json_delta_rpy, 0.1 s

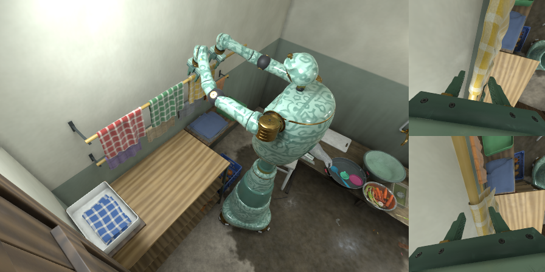R 642 -103 1457, 36 0 -93, -93 -1 -36, 53. L 640 101 1455, 34 -1 -94, -94 0 -34, 53. Base. Camera -187 965 2275, 41 -50 -76, -75 -66 4

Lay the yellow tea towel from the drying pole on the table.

{"right": {"grip": 0.45}, "left": {"grip": 0.45}}
